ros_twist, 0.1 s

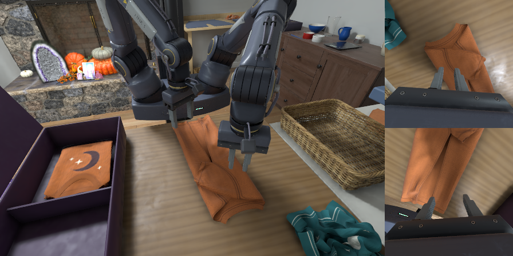R 351 -46 104, 0 1 -100, 53 -85 -1, 64. L 587 55 100, 0 0 -100, -48 -88 0, 24. Base. Camera 888 -129 485, -77 17 -61, 23 97 -3

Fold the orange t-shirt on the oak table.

right_twist: {linear: {x: 0.164, y: -0.082, z: 0.022}, angular: {x: 0.03, y: -0.02, z: 0.52}}
right_gripper: {position: 0.054}
left_twist: {linear: {x: 0.020, y: 0.050, z: 0.000}, angular: {x: -0.01, y: 0.00, z: -0.45}}
left_gripper: {position: 0.027}
cmd_vel: {linear: {x: 0.000, y: 0.000}, angular: {z: 0.00}}
